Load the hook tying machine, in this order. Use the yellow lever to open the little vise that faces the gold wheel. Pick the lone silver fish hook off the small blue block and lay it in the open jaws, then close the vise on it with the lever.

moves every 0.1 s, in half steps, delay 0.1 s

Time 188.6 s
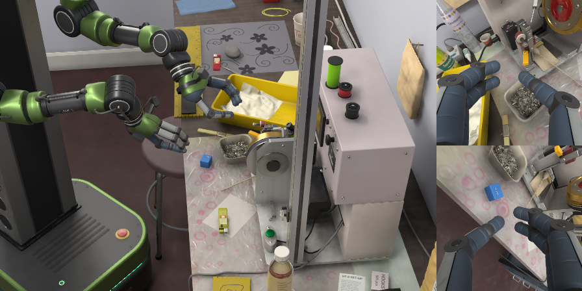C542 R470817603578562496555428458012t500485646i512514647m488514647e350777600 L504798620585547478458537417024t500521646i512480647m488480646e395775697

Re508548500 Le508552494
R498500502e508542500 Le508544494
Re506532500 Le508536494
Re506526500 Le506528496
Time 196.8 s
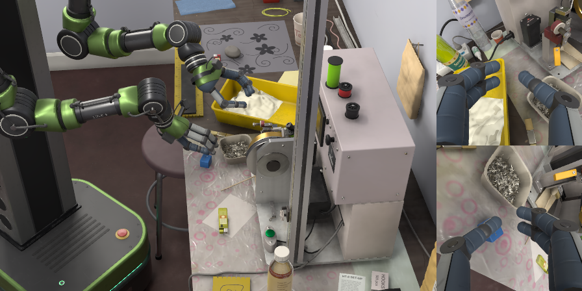C542 R488826611578562493553428456021t500480645i512519647m488519647e368786602 L513800633585547477458537418024t500521646i512480647m488480646e395788691

hold
hold
hold
hold
R498498500
R498496500t500498500i500502500m500502500
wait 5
R500498498
R504498496
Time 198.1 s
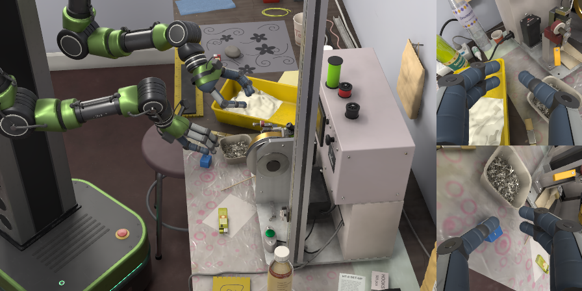C542 R488826611578562493553428456026t500478645i512521647m488521647e368786602 L513800633585547477458537418024t500521646i512480647m488480646e395788691

R504498494
R500498494
R496498494
R494498492
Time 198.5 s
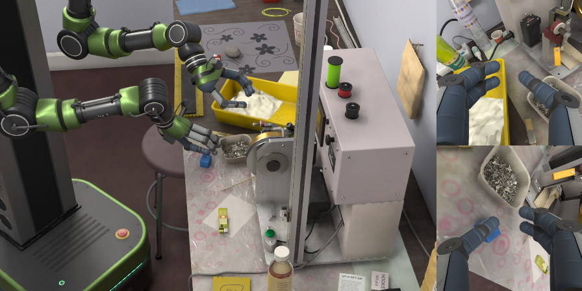C542 R489826610578562493553428455026t500478645i512521647m488521647e369786602 L513800633585547477458537418024t500521646i512480647m488480646e395788691

R496498492
R496500492
R496500492
R494500492
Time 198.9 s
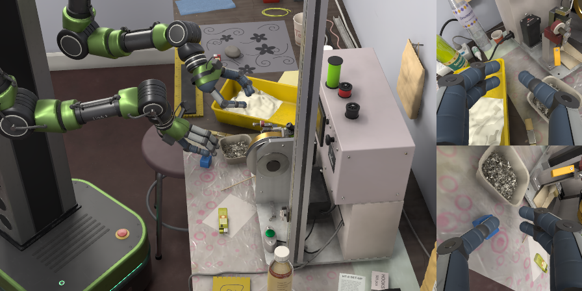C542 R489826608578562493553428456026t500478645i512521647m488521647e369786601 L513800633585547477458537418024t500521646i512480647m488480646e395788691

R494498492
R494498492
R496498490
R496498490
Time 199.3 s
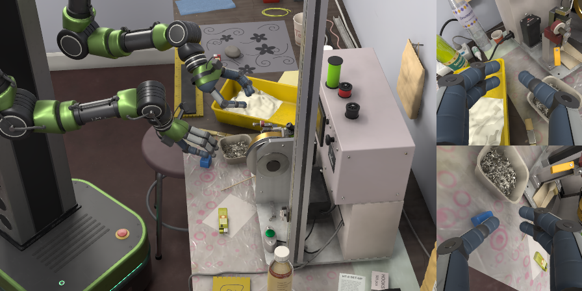C542 R488826607578562493553428455026t500478645i512521647m488521647e368786601 L513800633585547477458537418024t500521646i512480647m488480646e395788691

hold
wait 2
R498496500
R498494502t500498500i500502500m500502500
R500492508
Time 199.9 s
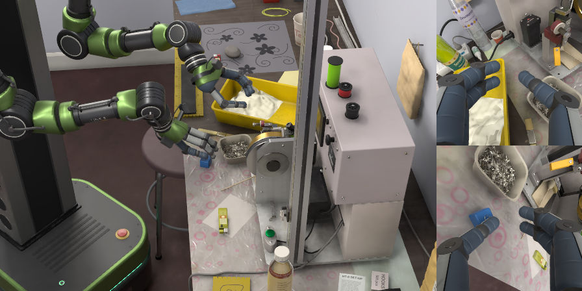C542 R488826606578562493553428455026t500478645i512521647m488521647e368786601 L513800633585547477458537418024t500521646i512480647m488480646e395788691

R502494516t500498500
R506496520
R506498520
R504500514
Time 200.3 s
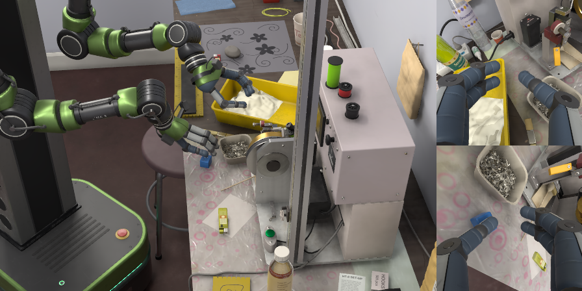C542 R488825608578562493553428456030t500476645i512523647m488523647e368786601 L513800633585547477458537418024t500521646i512480647m488480646e395788691

R502502508
hold
hold
R498500500
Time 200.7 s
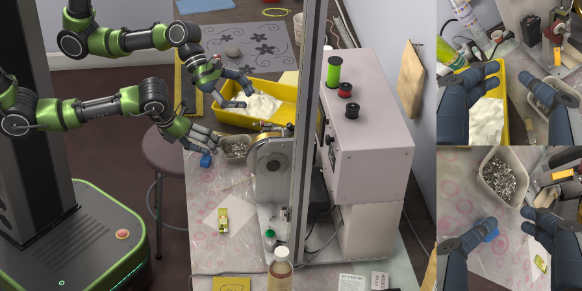C542 R489826610578562493553428455030t500476645i512523647m488523647e369786602 L513800633585547477458537418024t500521646i512480647m488480646e395788691

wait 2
R494498498
R492498496
R492498492
R494498492
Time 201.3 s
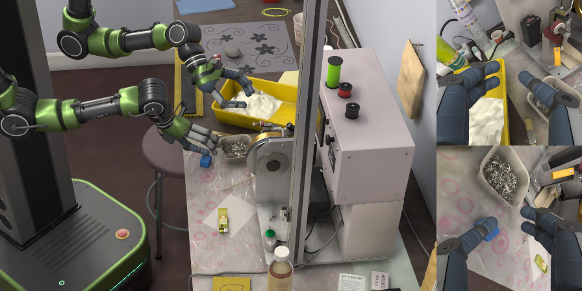C542 R489826609578562493553428456030t500476645i512523647m488523647e369786601 L513800633585547477458537418024t500521646i512480647m488480646e395788691

hold
hold
hold
R496500498
R496500496
